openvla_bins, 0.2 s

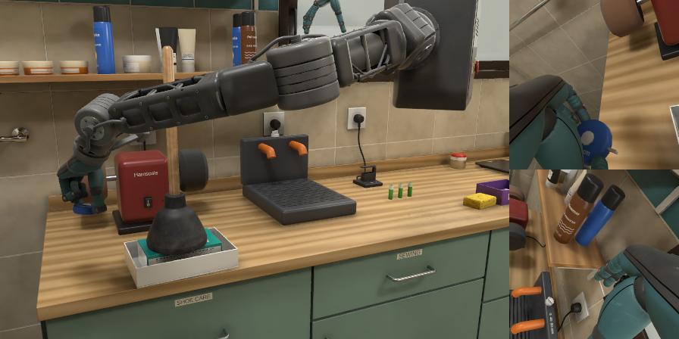R 225 -449 1429, 1 97 24, -97 -5 25, 96, tips 15 -12 123, 21 106 124, 4 106 125, -13 107 122. L -334 85 890, 0 97 23, 77 15 -62, 28, tips 17 -17 107, 16 -76 108, 6 -45 63, -10 -43 56. Base. Camera 450, -1 -97 -23

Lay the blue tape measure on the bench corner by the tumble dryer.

128 128 128 128 128 128 255 128 128 128 128 128 128 128 128 128 128 128 128 113 151 152 128 118 126 35 128 128 128 128 128 128 128 128 128 128 128 128 128 128 128
